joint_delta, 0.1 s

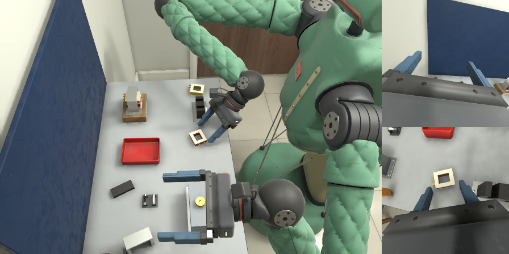R joints 91 13 -89 140 -130 97 98, 468 155 29, 59 28 -76, 44 -90 0, 64. L joints 7 56 40 142 -128 72 22, 558 528 301, 100 1 -7, 1 -100 -9, 110. Torso joints 453. Camera 510 755 852, 1 -60 -80, -100 -2 0

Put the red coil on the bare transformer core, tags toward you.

R493500490496486496499500
